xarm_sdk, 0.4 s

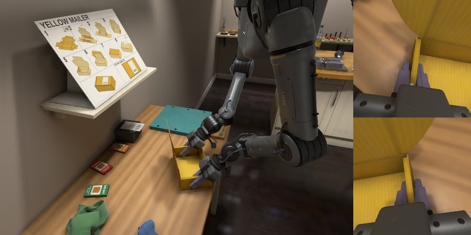R 291 -50 848, 66 20 -73, 30 -95 2, 13. L 224 149 853, 67 21 -71, 31 -95 0, 14. Base. Camera 195 824 1569, 12 -85 -51, -99 -14 0
right.set_servo_cartesian([290.6, -50.3, 847.9, 178.8, -43.2, 18.6])
right.set_gripper_position(118)
left.set_servo_cartesian([223.7, 148.7, 853.1, 179.8, -44.6, 18.1])
left.set_gripper_position(123)
base.move(0.0, 0.0, 0.0)

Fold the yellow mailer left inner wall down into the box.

right.set_servo_cartesian([290.9, -50.3, 844.7, 178.2, -44.9, 18.9])
right.set_gripper_position(32)
left.set_servo_cartesian([223.2, 149.6, 838.7, 179.8, -44.7, 17.9])
left.set_gripper_position(88)
base.move(0.2, 0.0, 0.0)
